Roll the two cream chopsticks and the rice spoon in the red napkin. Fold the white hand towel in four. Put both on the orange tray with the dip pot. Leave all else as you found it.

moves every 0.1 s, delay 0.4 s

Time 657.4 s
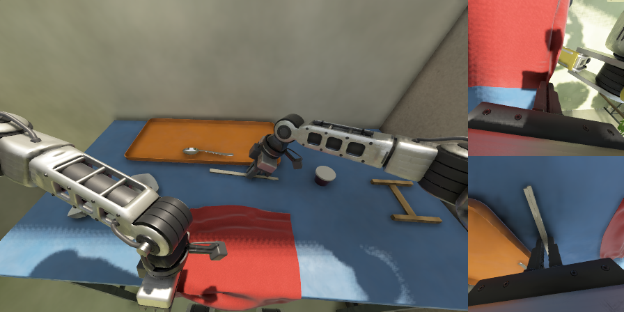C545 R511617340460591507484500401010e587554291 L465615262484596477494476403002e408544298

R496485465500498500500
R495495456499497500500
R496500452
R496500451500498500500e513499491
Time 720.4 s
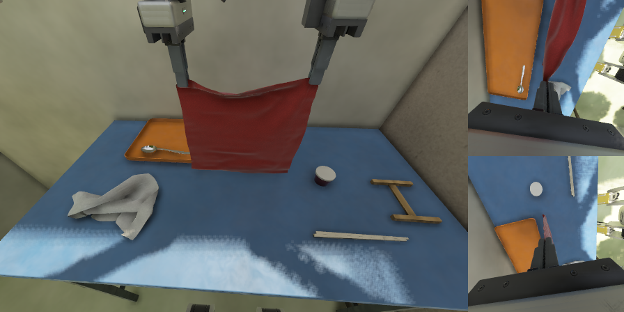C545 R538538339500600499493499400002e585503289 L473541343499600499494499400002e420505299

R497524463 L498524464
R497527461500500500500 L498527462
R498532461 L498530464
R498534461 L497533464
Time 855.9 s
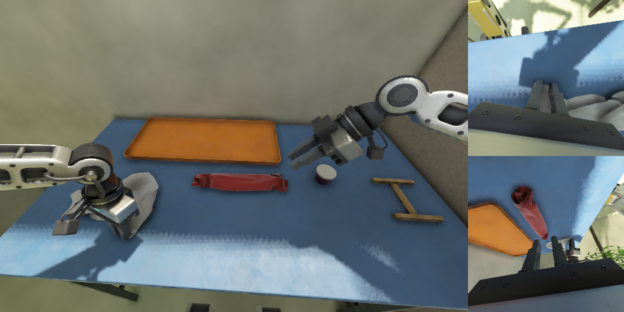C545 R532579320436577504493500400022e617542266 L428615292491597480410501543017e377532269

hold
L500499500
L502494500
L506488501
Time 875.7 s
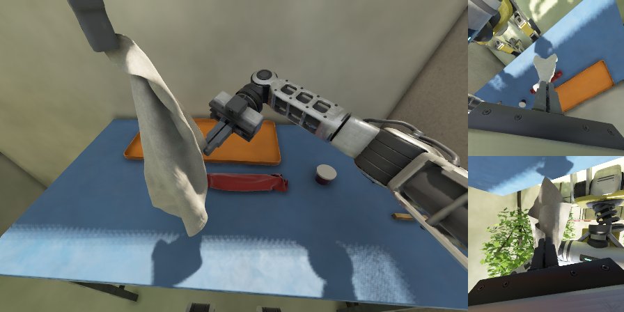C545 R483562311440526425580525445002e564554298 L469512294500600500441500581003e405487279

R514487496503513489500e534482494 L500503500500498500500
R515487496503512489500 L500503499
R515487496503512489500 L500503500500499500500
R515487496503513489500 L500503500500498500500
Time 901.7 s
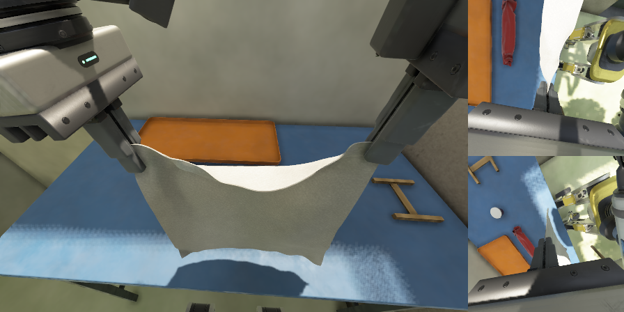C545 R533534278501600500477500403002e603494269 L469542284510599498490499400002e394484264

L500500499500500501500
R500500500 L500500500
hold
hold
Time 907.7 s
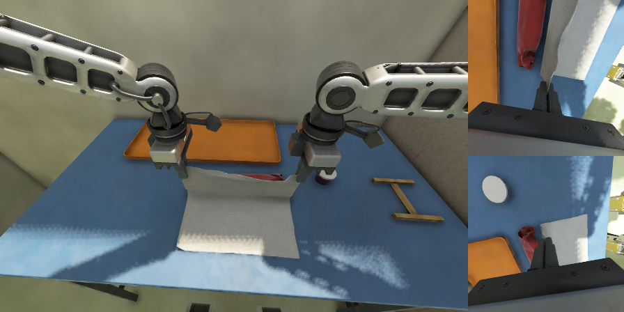C545 R537586310500600500494500400002e603522283 L468588315500600500494500400002e407502292

R498528472 L498526474e497524506
R498523478 L499522479e497523505
R499519482 L499519483e496524503
R499516485 L499516486
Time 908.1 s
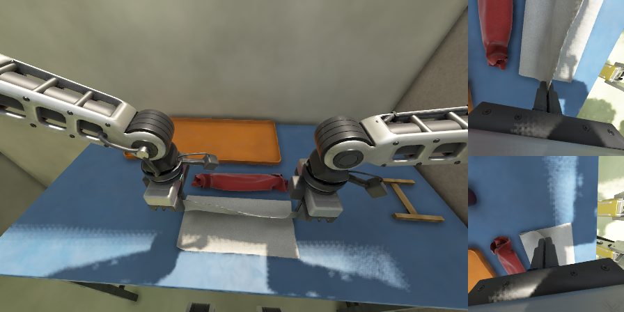C545 R536600294500600500494500400002e605528281 L466600300500600500493500400002e404509293

R499513488 L499512489
R500510491 L499510491
R500505495 L500506495
hold
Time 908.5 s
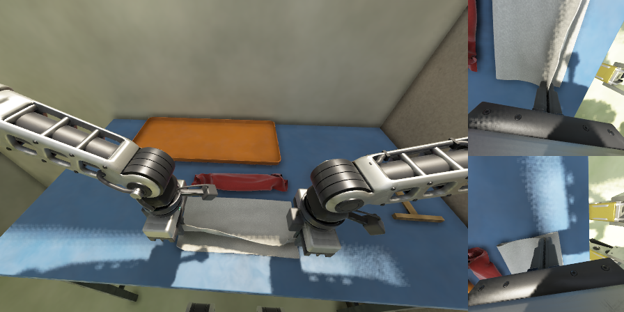C545 R535610284500600500494500400002e605535282 L466610290500600500494500400002e402521295

R500500500
hold
hold
hold
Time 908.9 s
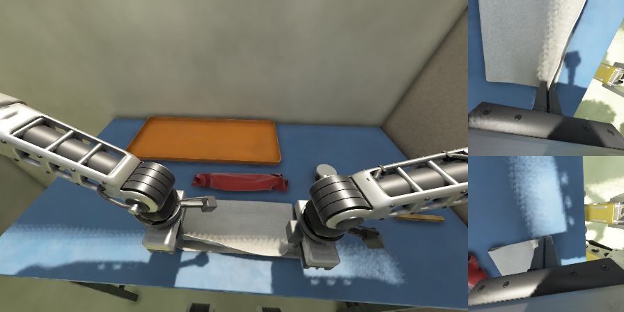C545 R535613281500600500494500400002e604537282 L466613288500600500494500400002e403523296

hold
R500501501
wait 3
R500499499500500500540 L500499500500500500540
R500497499500500500540 L500498499500500500540
R500495496500500500526 L499495495500500500535
R500491493500501500500 L497491491
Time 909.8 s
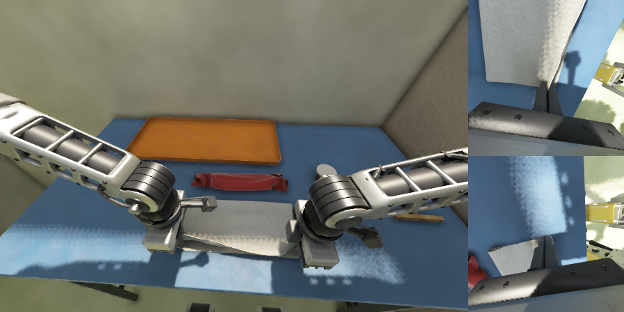C545 R535613281500600500494500400002e604537282 L466613288500600500494500400002e403523296

R501481499500502500500 L492480495
R501475507500504500500 L487471502500502500500
R501483507500510500500 L487477507500509500500
R500494505500515500500 L488489509500515500500
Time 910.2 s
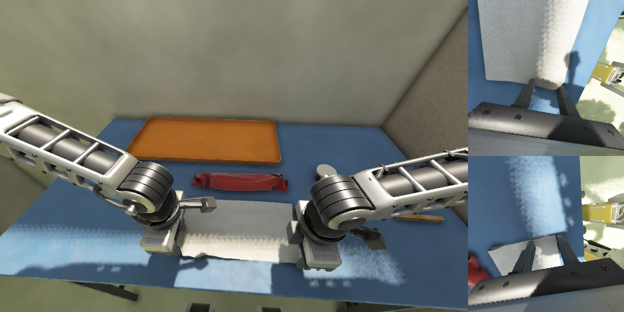C545 R535611280500600500494500400044e604537282 L465611286500600500493500400044e403523295

R500499504500517500500e499498501 L488495511500517500500
R501499504500517500500 L487495513500517500500e485505487
R501499504500517500500 L486495513500517500500
R500500504500517500500 L485496513500518500500
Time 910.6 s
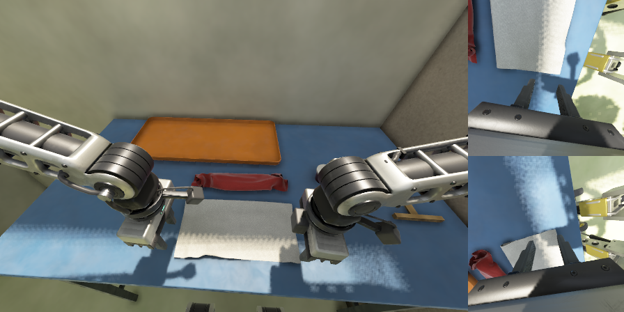C545 R536603282500600500479500402044e606532281 L460601288500600500481500402044e394517288

R500501505500517500500 L485496515500518501500
R501501505500517500500 L485496515500517501500
R501500505500517500500 L485496514500517500500
R501500505500517500500 L485496514501518500500
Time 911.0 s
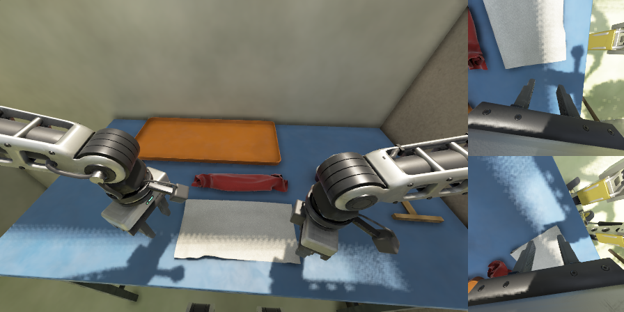C545 R536604284500600500454500411044e606533281 L454600294501600500456500410044e387518281

R501501505500517500500 L485496514501518500500e490507488
R501501505500517500500 L485495514500517500500e491508489
R501501506500517500500 L485496514500517500500
R501501506500517500500 L486496515500518500500
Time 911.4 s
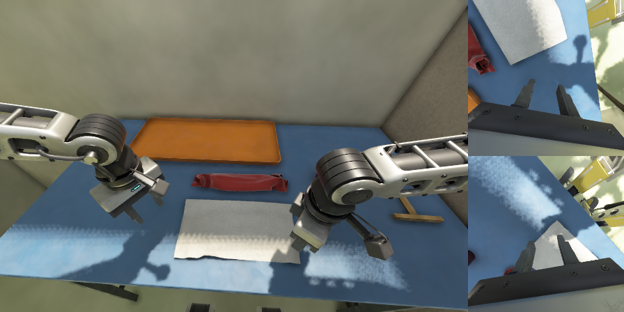C545 R536604286500600500432500426044e607534280 L447598300500600500434500425044e383519276

R500501506500517500500 L486496515500518501500
R500501505500517500500 L485495514500517501500
R501501505500517500500e498498501 L485495514500517500500
R501501506500517500500 L485496514500518500500
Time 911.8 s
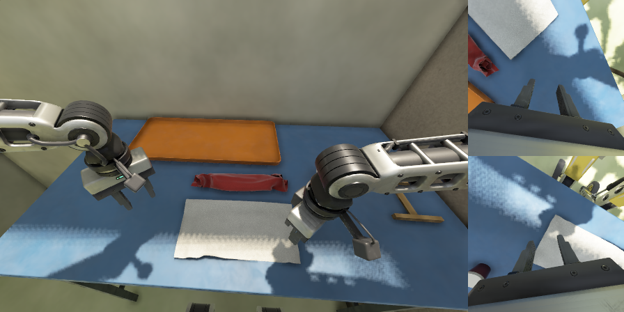C545 R537604289500600500415500447044e607535280 L440596307501600500416501445044e380521272

R501501506500516500500 L485496514500518500500
R501501506500516500500 L485496514500517500500
R501501506500517500500 L485496514501517500500
R501501505500517500500 L486496514501517500500
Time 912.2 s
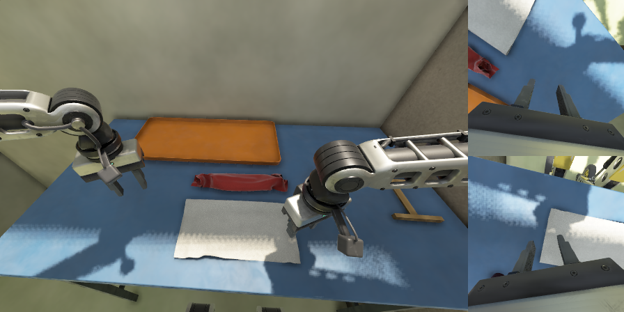C545 R537605291500600500404500471044e607535280 L434594313500600500405500470044e379521270

R500500504500514500500 L488496512500515500500
R500500504500511500500 L491497509500511501500
L495499505500506501500
hold
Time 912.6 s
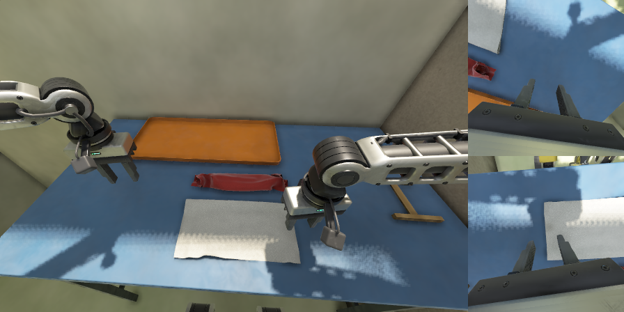C545 R537605293500600500400500493044e607535280 L428592318500600500400500492044e378522269

R500500500500500500500
hold
R499502500
R496509500
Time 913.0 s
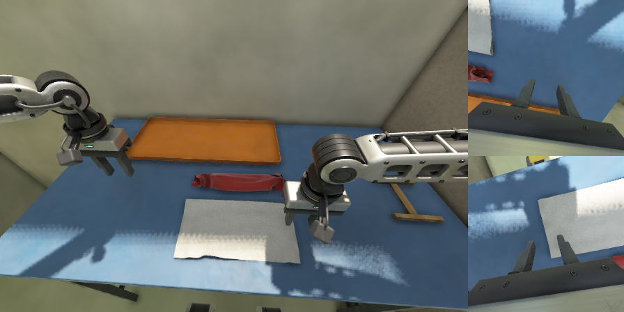C545 R537605295500600500400500506044e607536280 L425591322500600500400500506044e378522269

R493517501501500501500
R491521501501499502500
R492520501500499502500
R495516501
R498511500
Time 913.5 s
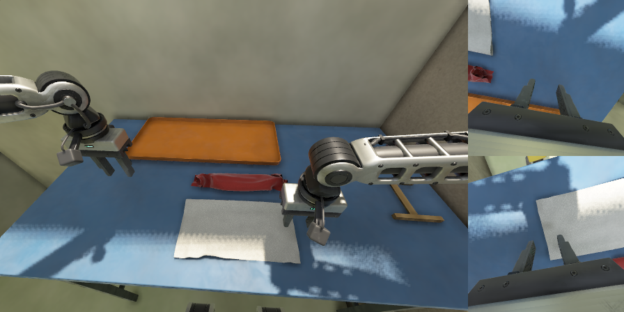C545 R536609295499600500400499507044e605538281 L425591322500600500400500506044e378522269

R500505499
R501502500
hold
hold
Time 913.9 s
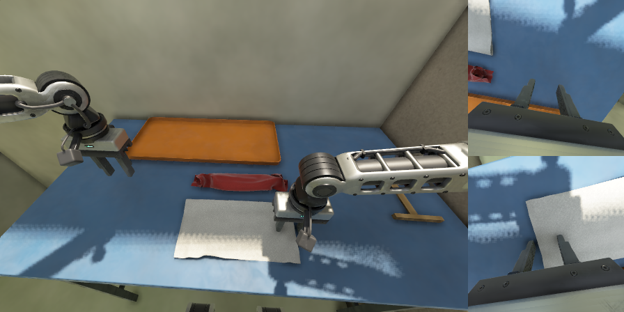C545 R533616295498600500400498506044e603543282 L425591322500600500400500506044e378522269

R501502500500501499460
R501502500500503499460
R501502500500504499490
R501503499500503500495
R500503500500499500500
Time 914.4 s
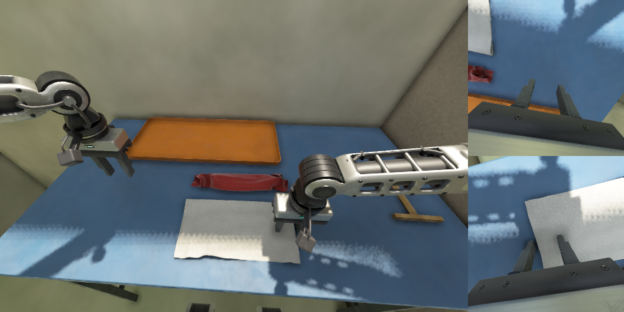C545 R533616295497600500400497506041e603543282 L425591322500600500400500506044e378522269

R501503500499496499500e497497503
R501503500499496499500
hold
R501503499500500500500
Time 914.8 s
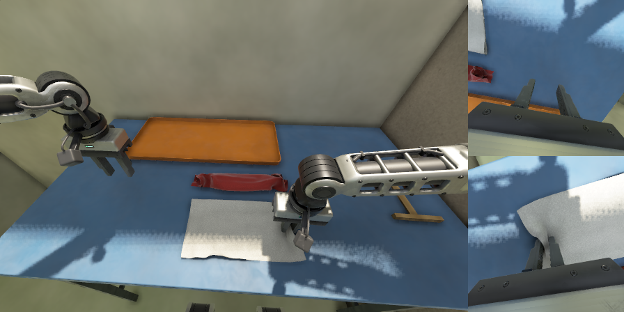C545 R533616295497600501400497510004e604543282 L425591322500600500400500506044e378522269

hold
R500502499
R498496500
R494489500
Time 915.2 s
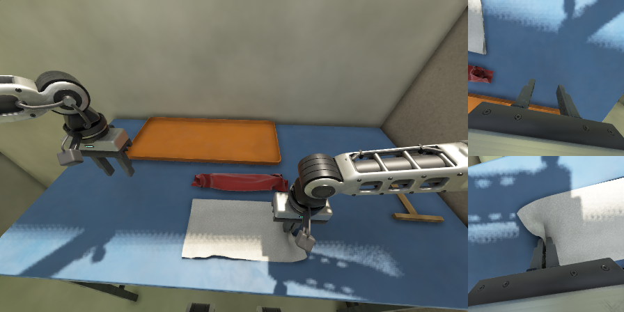C545 R533616295498600500400498505004e603542283 L425591322500600500400500506044e378522269

R487478500500500499500
R480469501
R474464501500500498500
R468462502500500497500
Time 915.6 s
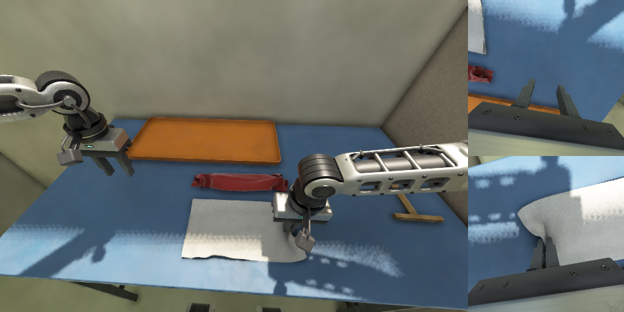C545 R533615295498600500400498506004e603542283 L425591322500600500400500506044e378522269

R462465502499500497500e459480525
R458470502499500497500e453481522
R454479502500500496500e447488520
R452490503500500496500e444492516
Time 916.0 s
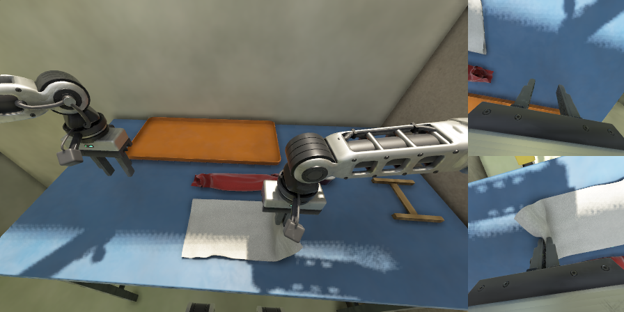C545 R523601296500600501400500506004e592535292 L425591322500600500400500506044e378522269

R452505503500500496500e443501511
R454518502500500496500e444509506
R461526502500499497500 Le500498499
R469527502500499498500
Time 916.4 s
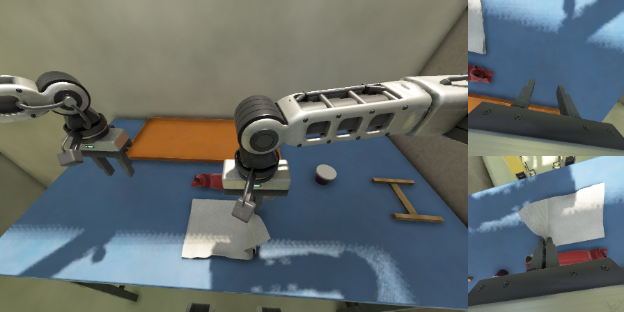C545 R506590296505600500400505506004e575529299 L425591322500600500400500506044e378522269

R478526501501500498500
R484524501
R487523501
R488523501500500499500
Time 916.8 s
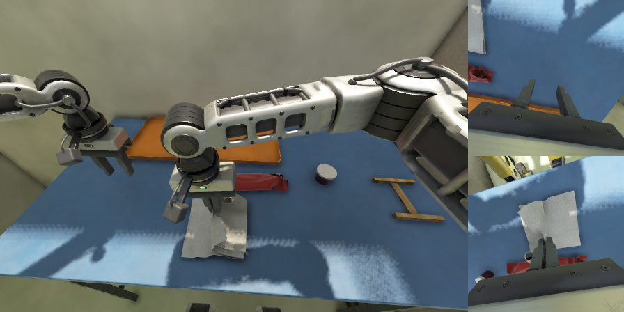C545 R485597298512599499401512505004e548533302 L425591322500600500400500506044e378521269

R491520501
R493515500
R496508500
hold
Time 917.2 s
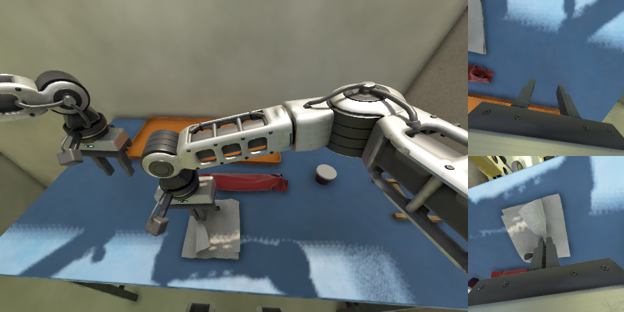C545 R477608298514599499401514506004e539539301 L425591322500600500400500506044e378521269

hold
hold
R500499500500500500527
R499499500
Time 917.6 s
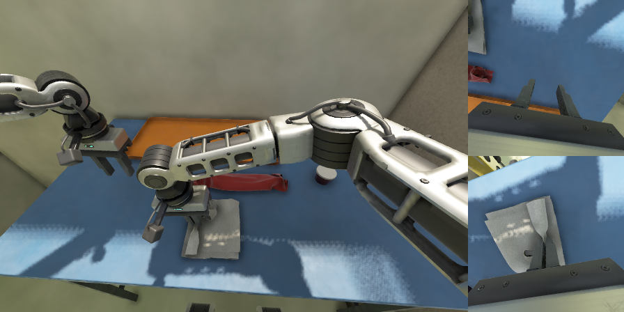C545 R475613298515599500401515506004e537542300 L425591322500600500400500506044e378521269

R495499501
R489500502
R484500503
R482497504
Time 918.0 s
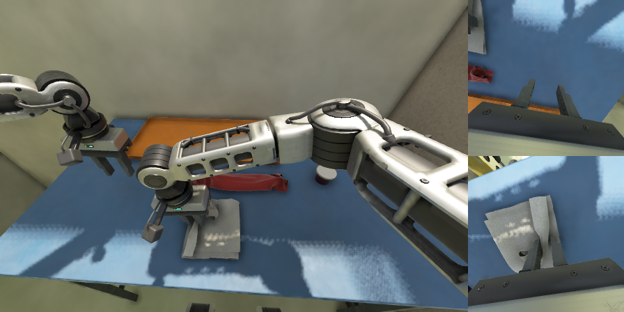C545 R475613298515599500401515506031e537542300 L425591322500600500400500506044e378521269

R484488504
R489478504
R496475503
R501478502e500486502
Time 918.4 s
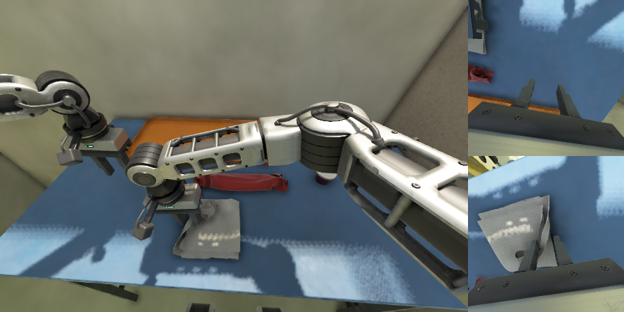C545 R468612300515599499401515506031e531542298 L425591322500600500400500506044e378521269

R502487501
hold
R500500500
hold
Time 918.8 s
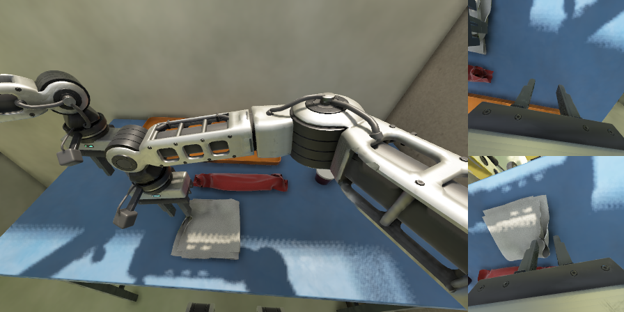C545 R466602301515599500401515506031e529537298 L425591322500600500400500506044e378521269

hold
R512499504502498501540 L500500500500500500494
R526498509504496502540
R539497513506494503536
R547496515507493503500
R549496516507493503500e555488506
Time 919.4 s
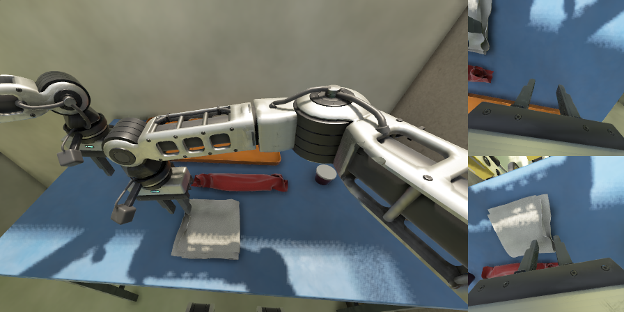C545 R467601301515599500401515505031e532536299 L425591322500600500400500506044e378521269

R549496516508493503500e555487500
R549496515508493503500e555488495
R549496515507493503500 L502500499
R549495516507493503500 L511500496501500500500
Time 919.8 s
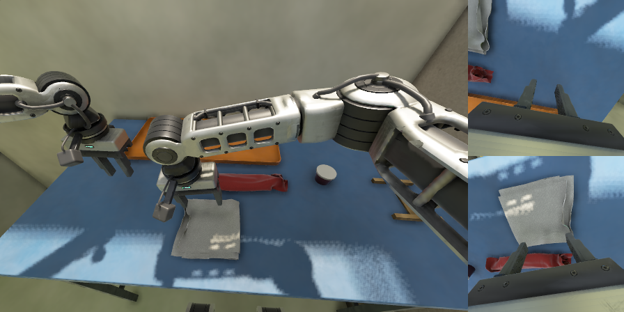C545 R485600307510599511401510497077e553532302 L425591322500600500400500506038e378521269

R549495516508493503500 L523500493502501500500
R549496516508493504500 L533502489503501499500
R548496516508493504500 L541503487503501499500
R549495515508493503500e550497463 L543502486503502500500e516492522
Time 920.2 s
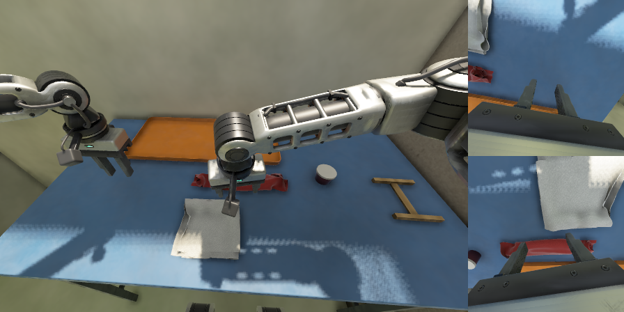C545 R504598313503598522401506488077e572528300 L425591322500600500400500506038e378521269

R549495515508493503500e546497459 L544502486504502500500e519491524
R549495515508493503500 L544502486504501499500e522492525
R549495516508493503500 L544502485503501499500e527494527
R548495516507493504500 L543502485503502499500e530495527
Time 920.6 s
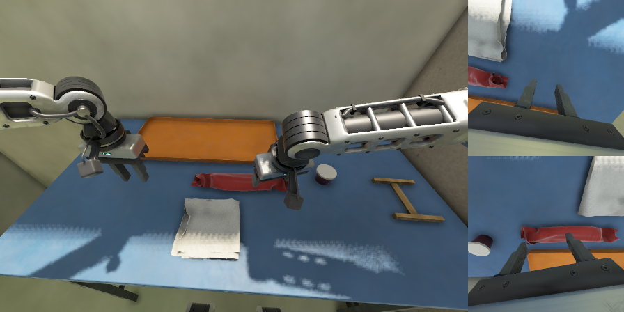C545 R525596320494594534403502478077e597528288 L439592317500600504400500508038e381520274

R548496516507493504500 L543503486504502499500e534495527
R548499516508492503500 L543503486504501499500
R544504515508493503500 L544502486503501499500
R527515512505496502500 L544502486503502499500
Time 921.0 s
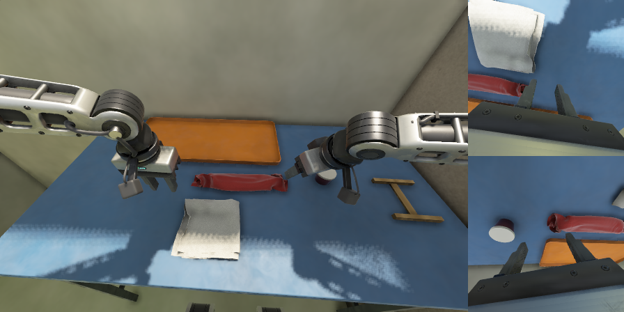C545 R547594327486589544406501467077e616528268 L458593311501600510400500510038e392516286

R510522508 L543503486503502499500
R501516504 L541508487503501499500
L538513487503501500500
L526519490502501500500e536510509
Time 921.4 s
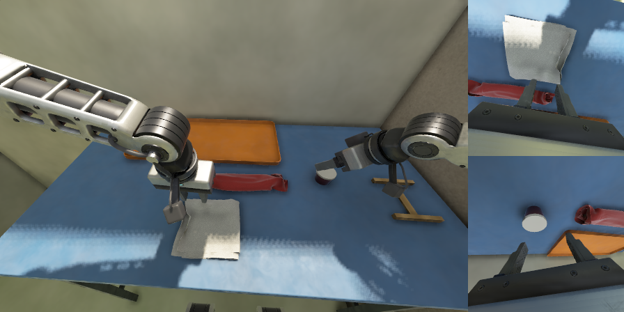C545 R569594334475581552410500457077e625532250 L480594303502599516401500513038e414515300

R500500500 L514522495
L505515499
hold
hold
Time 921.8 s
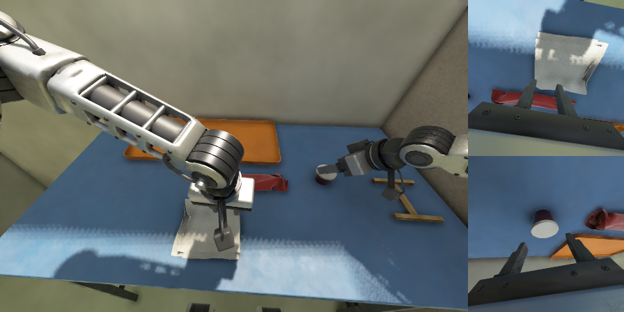C545 R570600335474581552410500456077e624532251 L497599297503598520401499515038e433518306

hold
hold
L499510500
L499520501
